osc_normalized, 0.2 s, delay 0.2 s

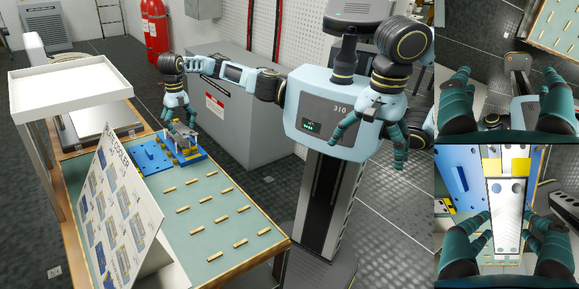R 327 -438 145, 6 14 -99, -94 35 -1, 51, tips 19 -33 131, 19 34 131, -19 34 131, -19 -33 131. L 371 175 341, 0 0 -100, 0 -100 0, 112, tips 19 66 131, 19 -66 131, -19 -66 131, -19 66 131. Base. Camera 969 270 710, -63 -53 -56, -63 77 -2

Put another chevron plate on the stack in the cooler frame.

[-0.035, -0.042, -0.037, 0.000, 0.000, 0.000, 0.36, 0.000, 0.000, 0.000, 0.000, 0.000, 0.000, 0.000, 0.000, 0.000, 0.000, 0.000, 0.000, 0.002, 0.000, -0.001, 0.000, 0.000, 0.000, -1.00, 0.000, 0.000, 0.000, 0.000, 0.000, 0.000, 0.000, 0.000, 0.000, 0.000, 0.000, 0.000, 0.000, 0.000, 0.000]
